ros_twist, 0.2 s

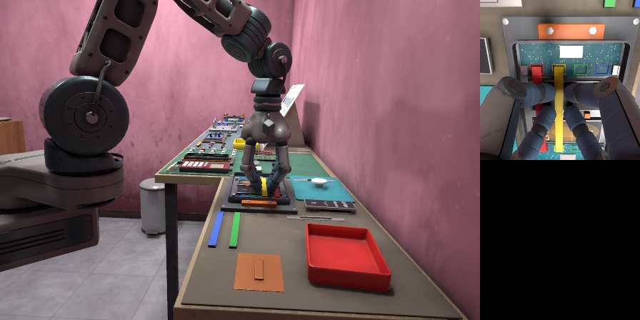R 481 -195 36, 0 0 -100, -3 100 0, 21, tips 0 -20 157, 20 0 157, 0 20 157, -20 0 157. Base. Camera -26 -689 240, 64 74 -21, 76 -65 3

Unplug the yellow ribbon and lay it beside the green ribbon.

twist: {linear: {x: -0.004, y: -0.001, z: -0.008}, angular: {x: 0.00, y: 0.00, z: 0.00}}
gripper: {position: 0.022}
thumb: {thumb_x: 0.000, thumb_y: 0.000, thumb_z: 0.000}
index: {index_x: 0.000, index_y: 0.000, index_z: 0.000}
middle: {middle_x: 0.000, middle_y: 0.000, middle_z: 0.000}
ring: {ring_x: 0.000, ring_y: 0.000, ring_z: 0.000}
cmd_vel: {linear: {x: 0.000, y: 0.000}, angular: {z: 0.00}}
